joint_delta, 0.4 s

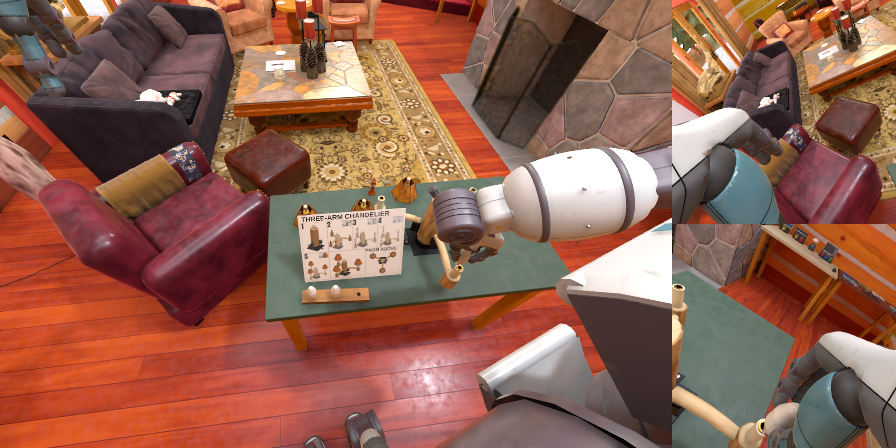R joints 92 85 -120 136 -132 100 -11, 306 -487 891, 3 -1 -100, -30 -95 0, 22, tips 21 37 153, 33 80 154, 9 78 154. L joints 83 34 -36 111 50 -113 46, 686 166 1336, 0 0 -100, -100 0 0, 119, tips 22 14 152, 30 -130 154, 6 -130 154. Torso joints 542. Base. Camera 128 -31 1511, 54 -25 -81, -42 -91 0

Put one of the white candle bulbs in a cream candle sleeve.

R484521493494455473463485t501511497i499494498m499495498 L501500500501500499500500 B500500500
